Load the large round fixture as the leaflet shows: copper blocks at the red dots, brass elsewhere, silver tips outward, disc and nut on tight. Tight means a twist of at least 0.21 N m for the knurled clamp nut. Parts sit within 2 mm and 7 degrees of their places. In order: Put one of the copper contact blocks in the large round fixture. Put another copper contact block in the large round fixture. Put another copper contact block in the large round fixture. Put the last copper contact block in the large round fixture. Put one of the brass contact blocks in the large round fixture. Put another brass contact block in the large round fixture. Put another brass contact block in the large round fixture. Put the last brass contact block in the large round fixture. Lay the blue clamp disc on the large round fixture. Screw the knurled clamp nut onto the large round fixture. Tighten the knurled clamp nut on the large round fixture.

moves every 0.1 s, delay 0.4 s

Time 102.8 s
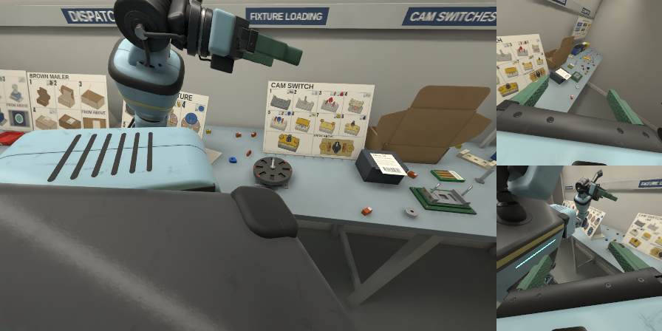C539 R558526240427519566563481575110e587578158 L515516344594529516523479405110e434568357 E569539

hold
B501499503
B504498509
B508497518
B512495527
B515493536
B518492545
B522491552
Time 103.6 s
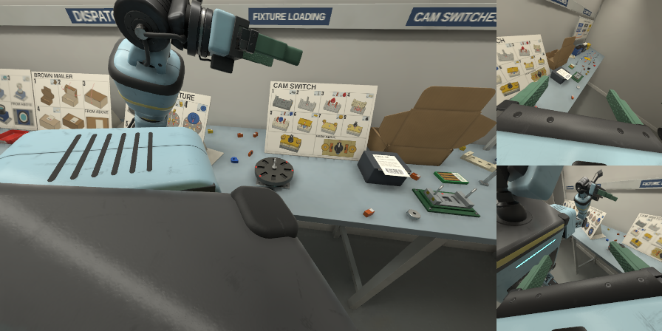C539 R558526240427519566563481575110e587578157 L515516344594529516523479405110e435568358 E569539

B525489559
B528488564
B530488569
B531488573
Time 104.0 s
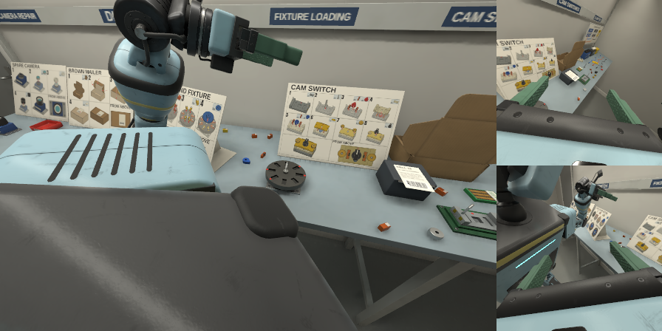C539 R558526240427519566563481575110e585578156 L515516344594529516523479405110e435568358 E568539

B532487577
B533487579
B534487580
B534486580
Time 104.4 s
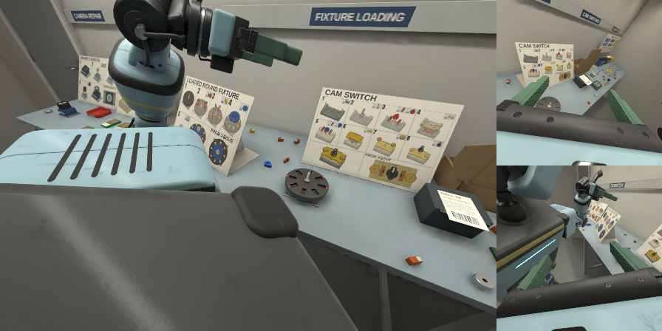C539 R558526240427519566563481575110e584578155 L515516344594529516523479405110e436568359 E568539

B534486578
B533487576
B531488573
B529488569
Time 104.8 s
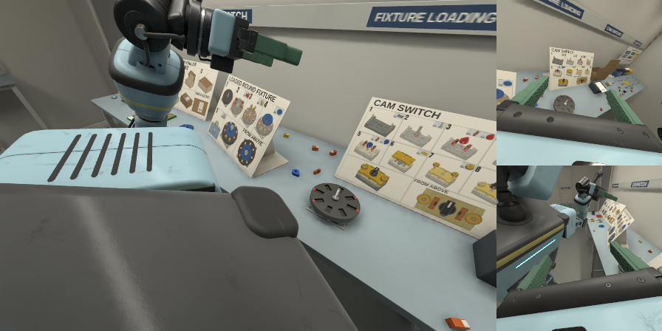C539 R558526240427519566563481575110e583578155 L515516344594529516523479405110e436568359 E569539

B527489563
B524490557
B521491550
B518492543
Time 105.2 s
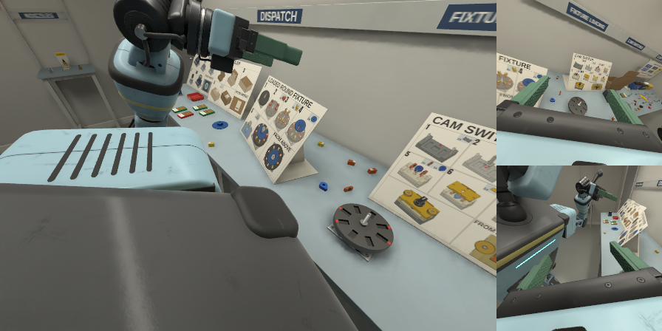C539 R558526240427519566563481575110e584578155 L515516344594529516523479405110e435568358 E568539

B515494535
B511495527
B507496518
B503498508
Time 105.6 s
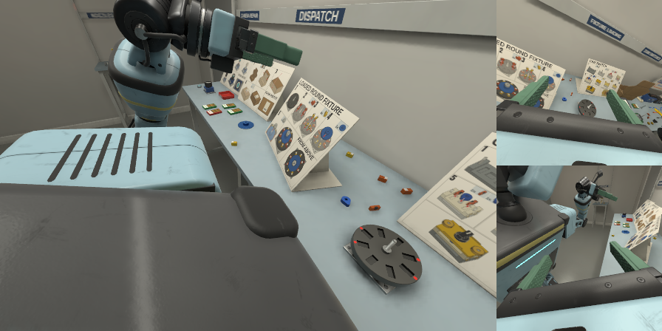C539 R558526240427519566563481575110e585578156 L515516344594529516523479405110e435568358 E568539

hold
hold
hold
hold
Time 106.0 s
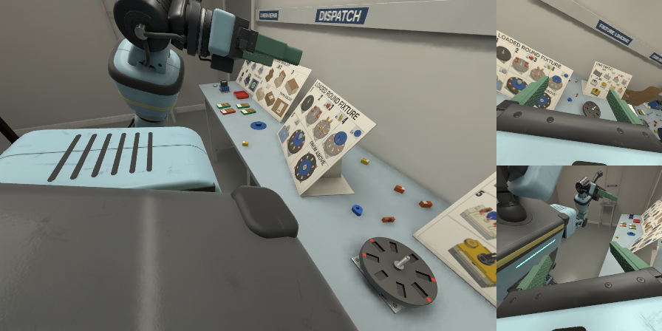C539 R558526240427519566563481575110e587578158 L515516344594529516523479405110e434568357 E569539

L513502500500505500460
L526505500500511500460
L536509500499515500460
L542512500498518499465
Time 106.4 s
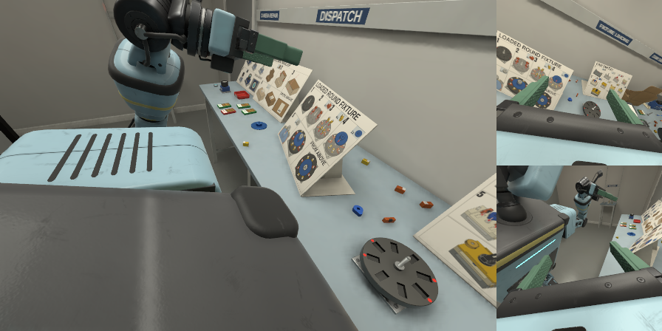C539 R558526240427519566563481575110e587578158 L515516344594529516523479405110e434568357 E569539

L545516499498518497500
L546519497497517494500
L543520494496515492500
L539520492495514490500
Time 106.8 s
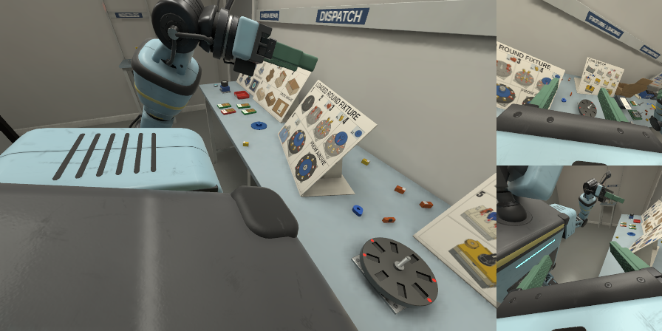C539 R558526240427519566563481575110e587578158 L528519344596529499506478403068e434567358 E569539

L535519490493512488500e504498502
L531517490491508487500
L526516491490504487500
L522515491489502488500
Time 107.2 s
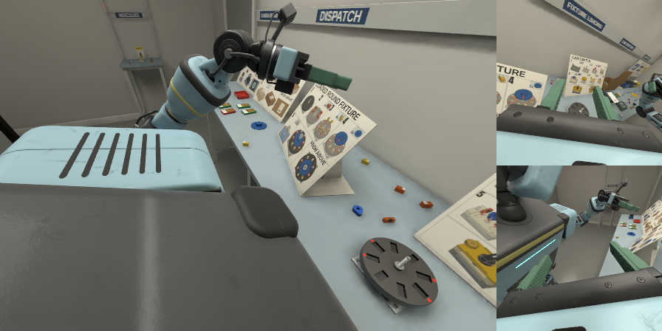C539 R558526240427519566563481575110e587578158 L548527342595520474480475405054e436566359 E569539

L520517492487499489500
L519519493486496490500
L519525493486494493500
L520530493486493496500
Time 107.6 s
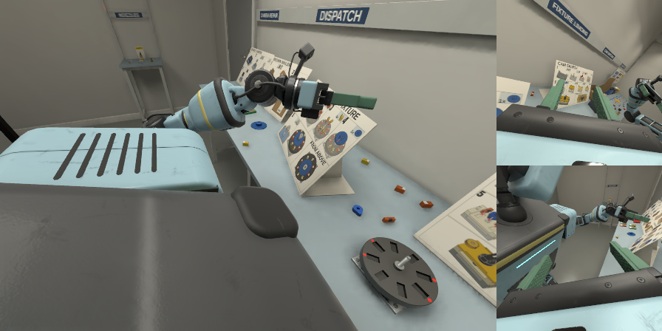C539 R558526240427519566563481575110e587578158 L561535339593498464465468412054e438566359 E569539

L519533493488493499500
L518533493491494502500
L519532493495495503500
L520533493497495504500
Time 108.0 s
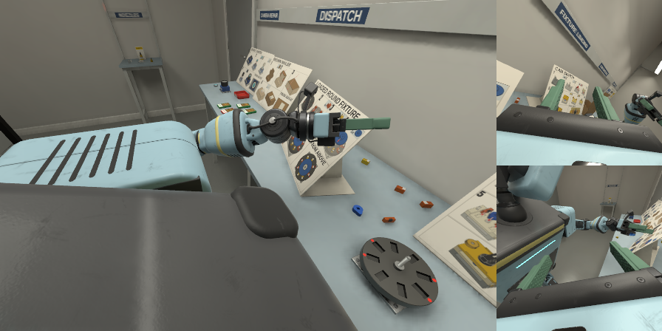C539 R558526240427519566563481575110e587578158 L569545336594480473466454418054e443576358 E569539

L523535493499495505500
L528536494501495505500
L533537497504494506500
L537536501506492508500
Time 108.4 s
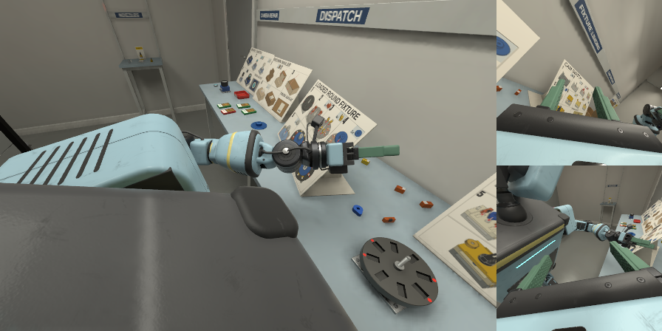C539 R558526240427519566563481575110e587578158 L578560333596479484475444421054e449577359 E569539

L538533507507489509500
L537530512507488510500
L533525516508487511500
L528521519508487511500
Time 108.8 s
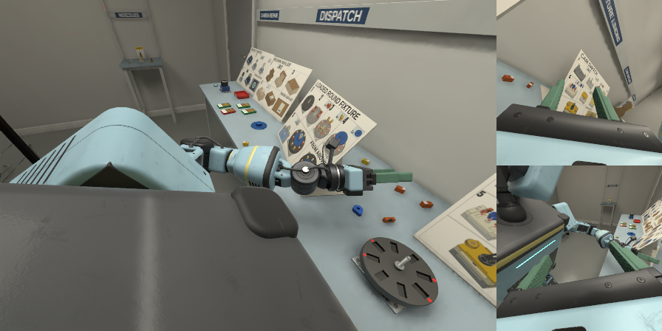C539 R558526240427519566563481575110e587578158 L591576331599488493487446417054e462581359 E569539

L524518520507488512500
L522516520507488512500
L520514520507488512500
L517514519506489513500
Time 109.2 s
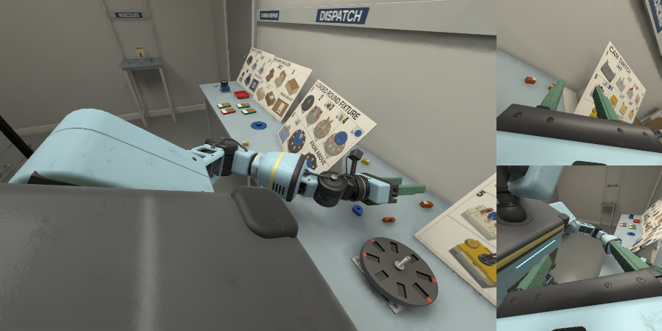C539 R558526240427519566563481575110e587578158 L606588337599502511511455411054e478581358 E569539

L515513519505489514500
L514512518505489514500
L513511518504489514500
L512510518503489515500
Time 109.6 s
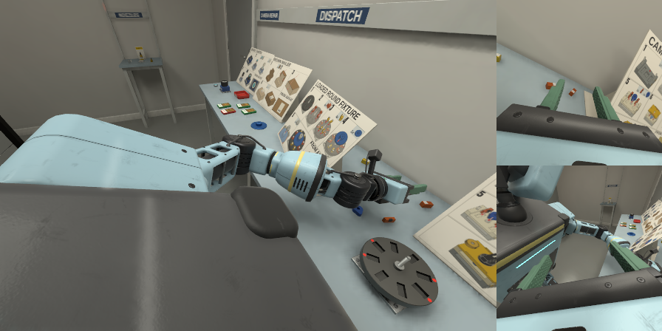C539 R558526240427519566563481575110e587578158 L616596346594518529534469411054e491577356 E569539

L513509517503489515500
L514508517502489514500
L516507518499488512500
L516505518498487510500
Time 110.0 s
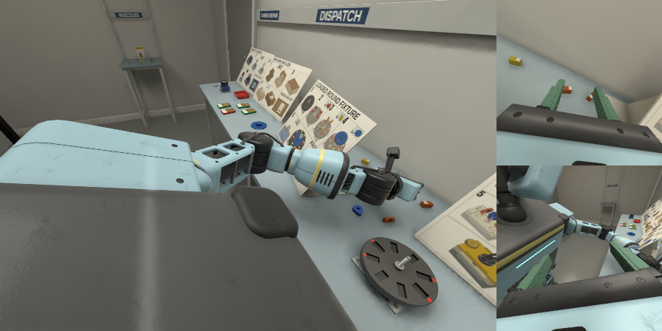C539 R558526240427519566563481575110e587578158 L621601354582535546553484417054e503573352 E569539

L513504514498489507500
L509502509498492504500
L504501504499495502500
hold
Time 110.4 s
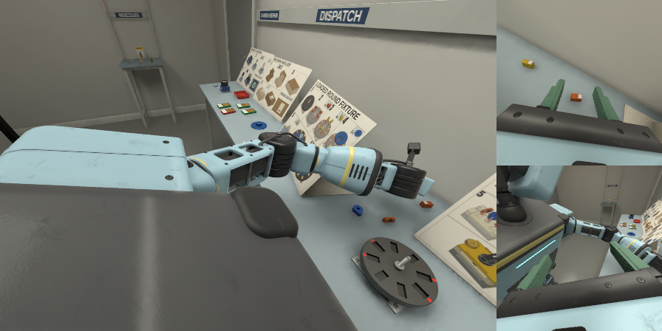C539 R558526240427519566563481575110e587578158 L628605362564550559569497427054e516569345 E569539

hold
hold
L499509497499501501485
L499517493499502501500
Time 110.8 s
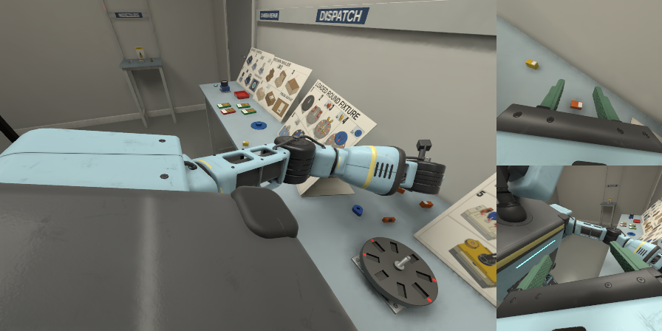C539 R558526240427519566563481575110e587578158 L631606365554554564576500435054e525567337 E569539

L499522493499502500500
L499523495
L500519498
L500512499
L500506500
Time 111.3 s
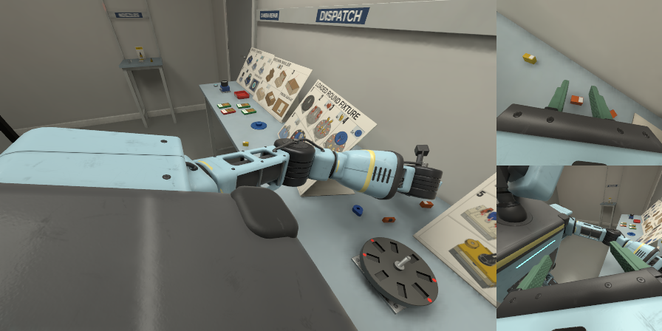C539 R558526240427519566563481575110e587578158 L630611363555555562575500434039e525569336 E569539

L500502500
hold
L500500500500500501461
hold
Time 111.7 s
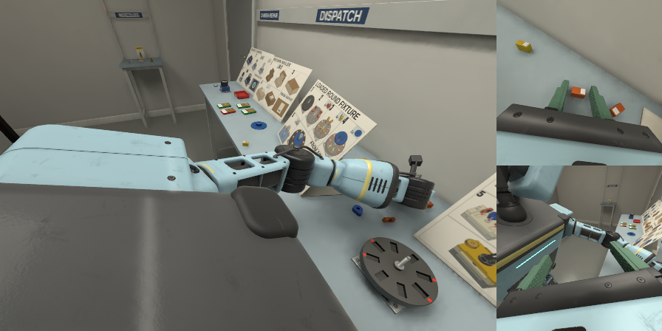C539 R558526240427519566563481575110e587578158 L630618362555556562575500433039e525573335 E569539

hold
hold
hold
hold
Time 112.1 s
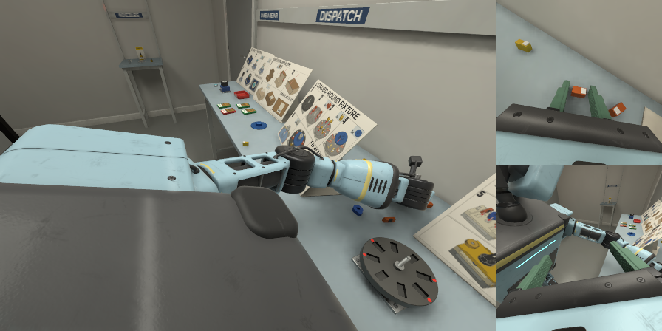C539 R558526240427519566563481575110e587578158 L630618362555556562575500433029e525573334 E569539

Le500495501
Le502488502
L500501500e503485502
L499501500e503484503
Le503484502
L499502500e504484501
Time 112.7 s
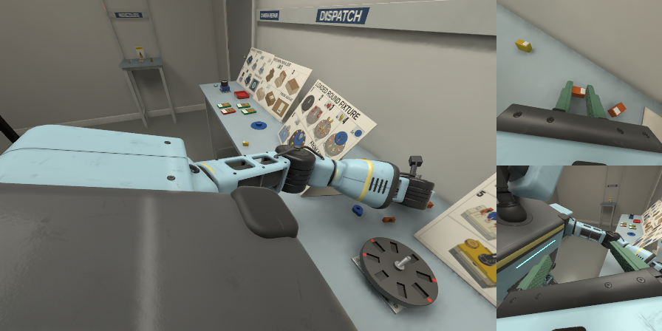C539 R558526240427519566563481575110e587578158 L630618362555556562575500433025e525572334 E569539

L499502501e504484500
Le504485499
L499503501e505485497
L499503501e505485496
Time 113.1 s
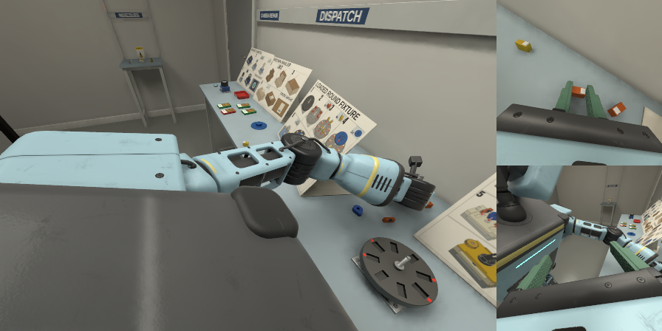C539 R558526240427519566563481575110e587578158 L630618362556555562575500433025e527565336 E568539

Le506485495
L498503502e506486495
Le506488495
hold
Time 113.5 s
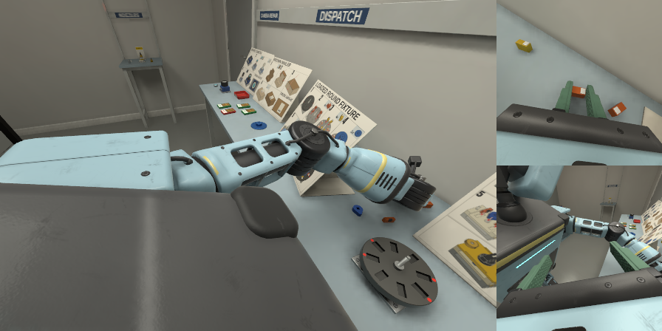C539 R558526240427519566563481575110e587578158 L631617362556555562574500433025e529558335 E568539

L499503501500500501500
hold
hold
L500497500
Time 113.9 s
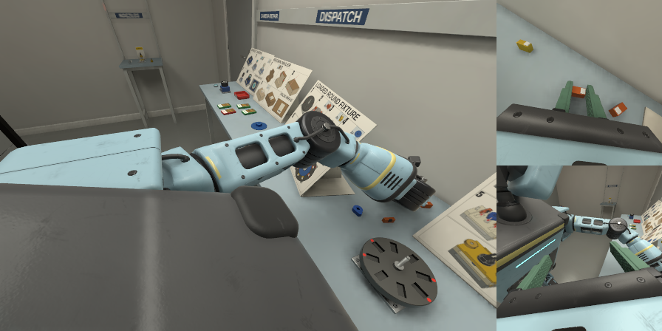C539 R558526240427519566563481575110e587578158 L631618362556555562574499433025e531552333 E569539

L499490499e496496505
L496483493499503501500e491490512
L490482485498506502500
L485481476499509501500
L480481470499511501500
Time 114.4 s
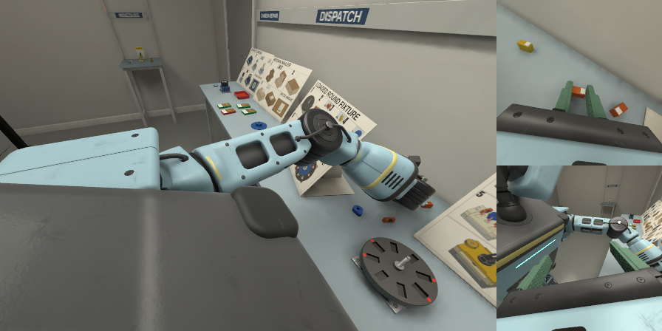C539 R558526240427519566563481575110e587578158 L630617362556555562574500433025e531551333 E569539

L477480464499512501500
L477478461500512501500
L478477459500511500500
L480476458500510499500e488480506
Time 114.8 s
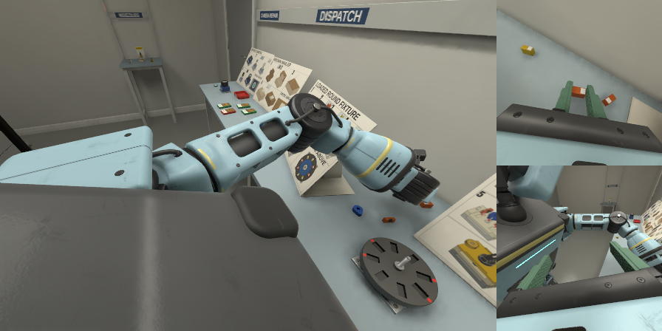C539 R558526240427519566563481575110e587578158 L626609356560557556569500427025e526544340 E569539

L481478456501509499500
L482482454501508499500
L482489453501507499500
L480496452501506499500
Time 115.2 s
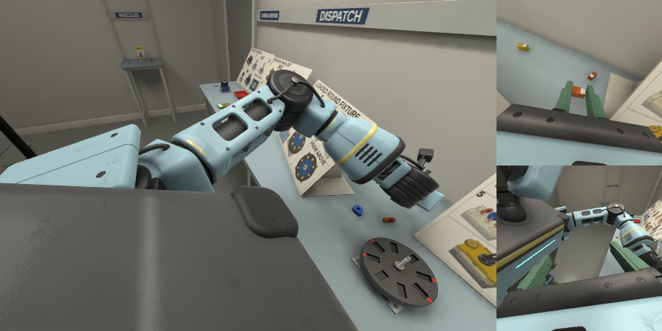C539 R558526240427519566563481575110e587578158 L617600339568558545555500416025e517535347 E569539

L478504453500505499500
L478510455500504499500
L477514456e520506484
L477515459e522506481
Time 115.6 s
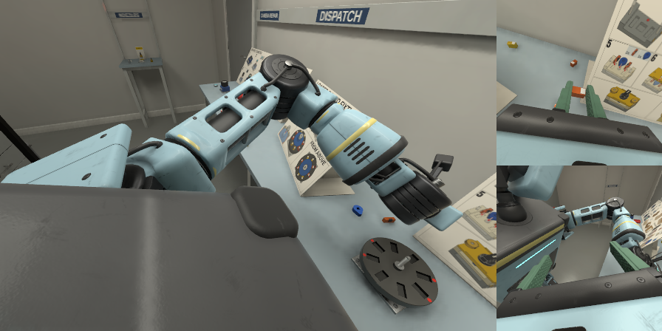C539 R558526240427519566563481575110e587578158 L608592319574556536544500410025e515529347 E569539

L481515467e520508481
L487512476
L493508488
L498503496
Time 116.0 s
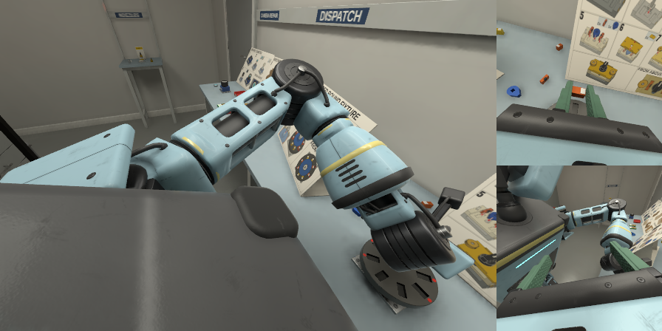C539 R558526240427519566563481575110e587578158 L598595299577555532539500408025e522531341 E569539

hold
hold
L498504496
L495508491500501501500
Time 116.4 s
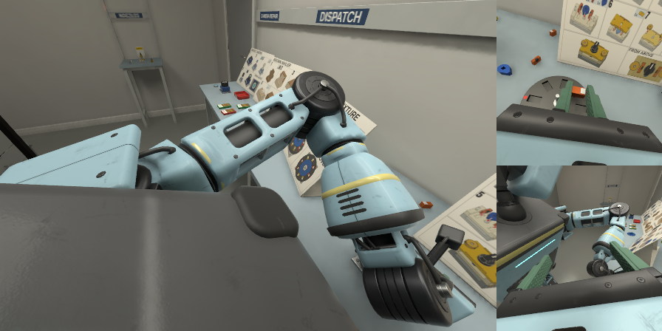C539 R558526240427519566563481575110e587578158 L592601288577555532539500408025e529535335 E569539

L494510488
L494509488499501500500
L496509493
L499507498
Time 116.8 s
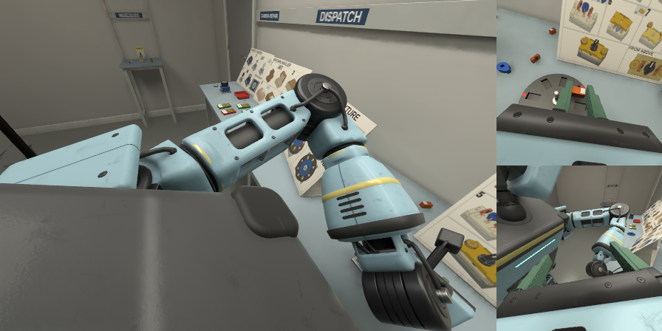C539 R558526240427519566563481575110e587578158 L591602286577555532539500408025e529535335 E569539

L500506500
L500506500
L500505500
L500505500
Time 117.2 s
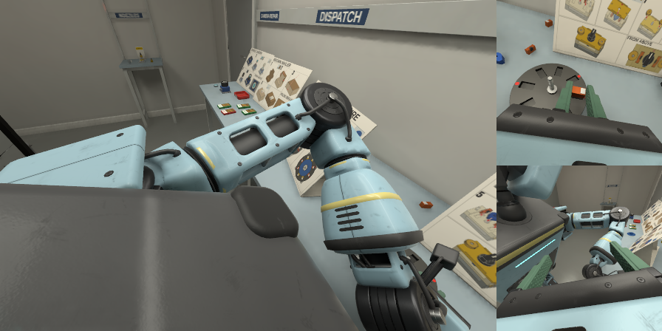C539 R558526240427519566563481575110e587578158 L589606283577556531538499407025e532539332 E569539

hold
hold
L500501500500500500510
L500501500500500500507
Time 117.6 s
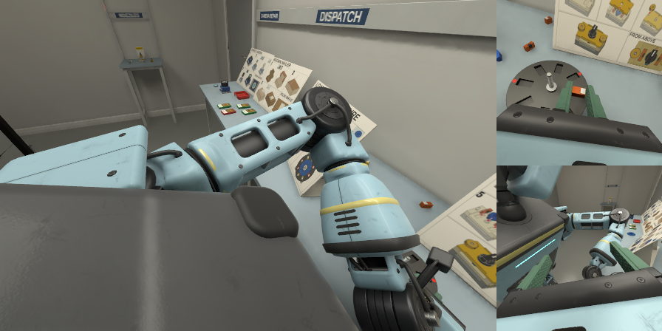C539 R558526240427519566563481575110e587578158 L589608283577556531538499407025e532541332 E569539

hold
hold
hold
hold
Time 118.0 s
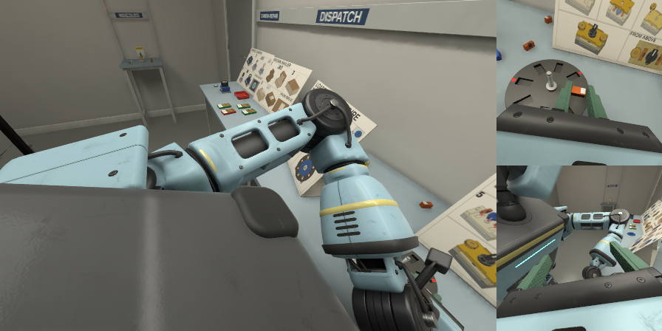C539 R558526240427519566563481575110e587578158 L589609283577556531538499407034e532541332 E569539

hold
hold
hold
E494500
E475500
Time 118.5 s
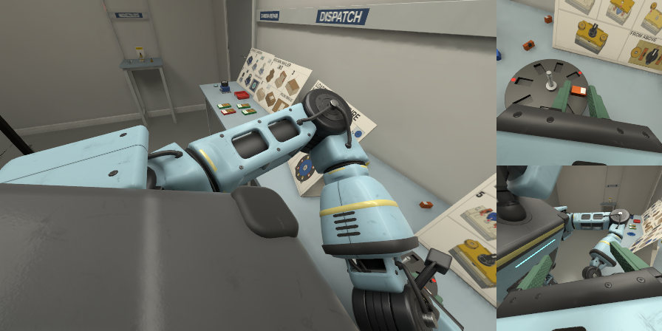C539 R558526240427519566563481575110e587578158 L589609283577556531538499407032e532541332 E569539

E446500
E414501
E386501
E364501
E350501
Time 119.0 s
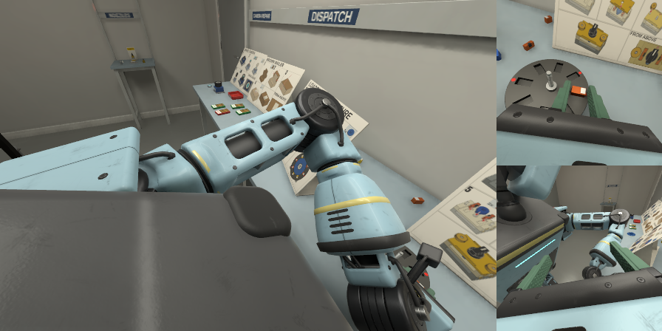C539 R557526244423519562559481579110e591578163 L586609288575556535543499410032e526541333 E565539

E346501
E352501
E368501
E392501
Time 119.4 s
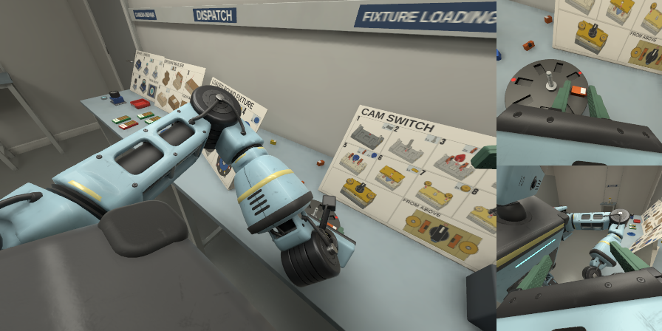C539 R543526270403519517514481597110e611578216 L547609323549556567581499441032e472541334 E536540

E422501
E455500
hold
hold
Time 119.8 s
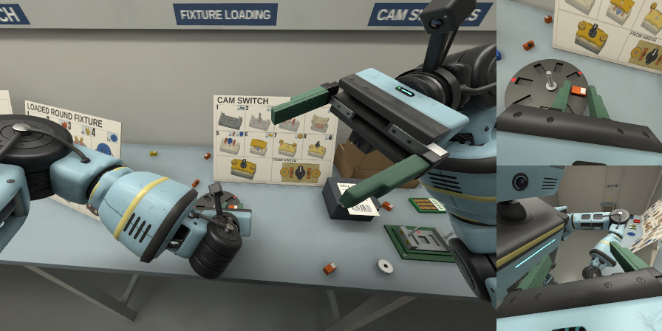C540 R509526288412519457453481586110e596578285 L481609333500556583600499501032e414541298 E500540

hold
hold
hold
hold
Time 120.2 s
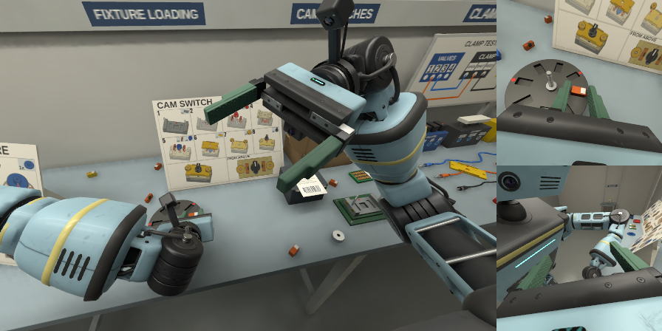C540 R496526289423519439436481575110e582578304 L460609327483556581598499521032e402541279 E488540

L500493500
L501486501499500500500
L504483503496502500500
L508482505492505499500
L513482507491509499500
L517484509492513499512
L519486509493515499500
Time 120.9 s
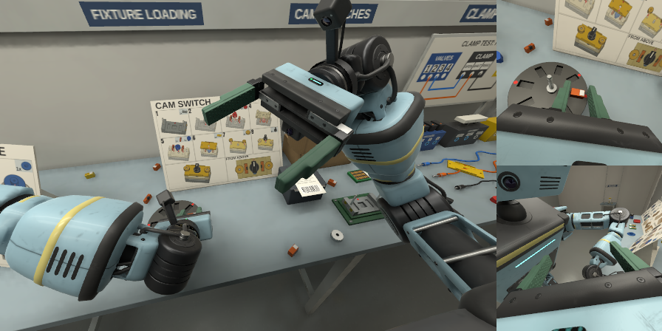C540 R496526289423519439436481575110e582578304 L459606327482556581598499522032e401539278 E488540

L519488508495516500500
L520491507497517500500
L521494507497517500500
L521497506497517500500
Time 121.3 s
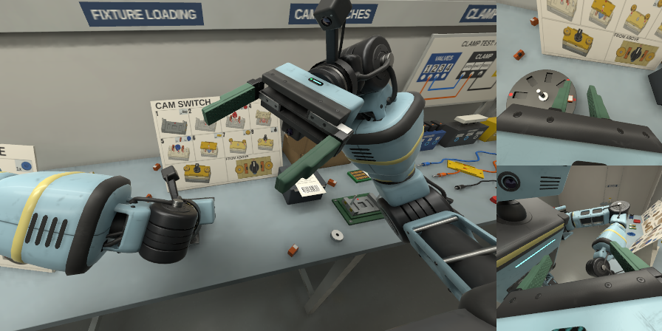C540 R496526289423519439436481575110e582578304 L465598330493565575600500509035e399531276 E488540

L523500504498518500500
L524504502499518500500e506498503
L524507500500517500500
L525510498500517500500
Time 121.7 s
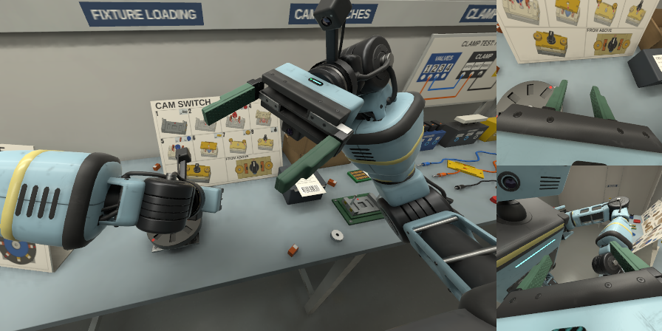C540 R496526289423519439436481575110e582578304 L474594334512570570599500483044e399527275 E488540

L526512496501517499500
L529514492502517498500
L532515487503516497500
L536515480504515496500
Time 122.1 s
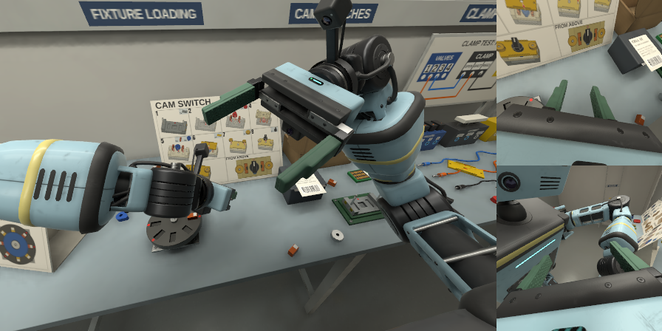C540 R496526289423519439436481575110e582578304 L484595335530571563591500458044e401526276 E488540

L538514474505513495500
L538511469506509494500
L537507465506505494500
L535504464505501495500
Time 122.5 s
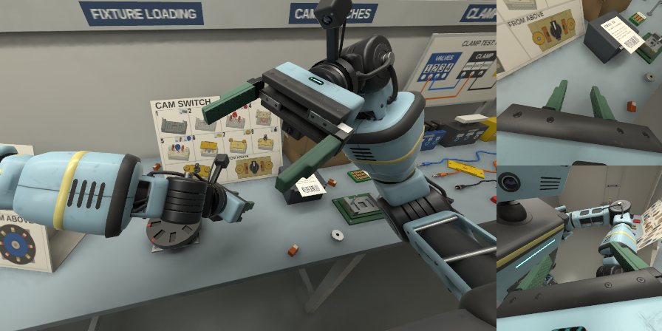C540 R496526289423519439436481575110e582578304 L498601331547569556577500436044e405532279 E488540

L532503464504500495500
L525502469
L518501477501499498500
L509501488
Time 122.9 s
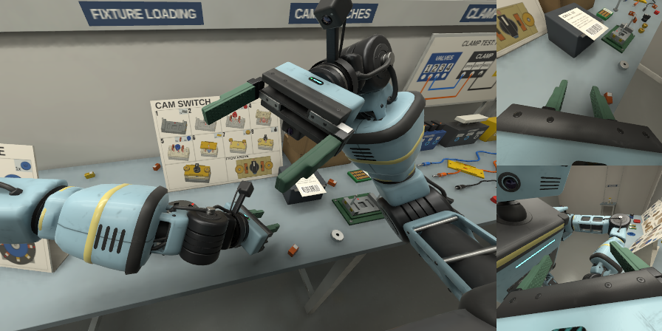C540 R496526289423519439436481575110e582578304 L514606318559560554567500426044e409546282 E488540

hold
L500500500
hold
L500501501500500500483
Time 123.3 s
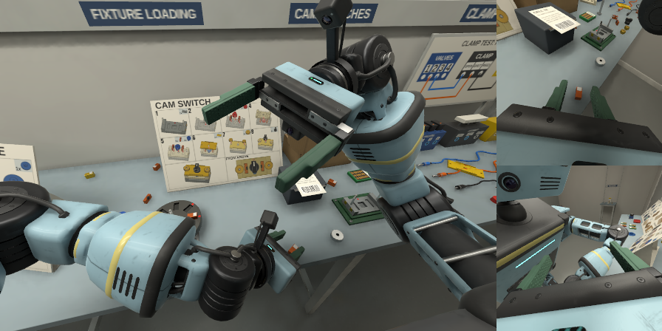C540 R496526289423519439436481575110e582578304 L525607305562555556568500426044e418557284 E488540

L503504505500499500500
L505509508500498500500
L506515508500498500500
L504520506
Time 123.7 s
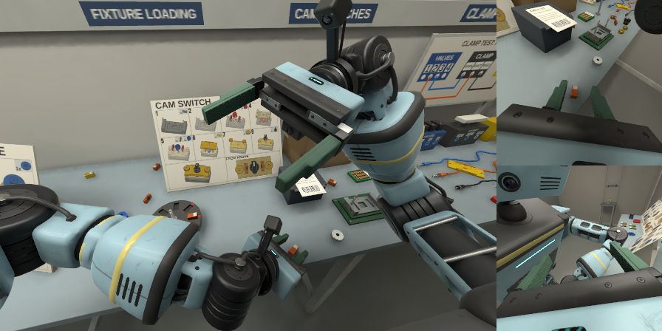C540 R496526289423519439436481575110e582578304 L526607304562555557568499427044e419557284 E488540

L502517503
L500511501
L500506500
hold
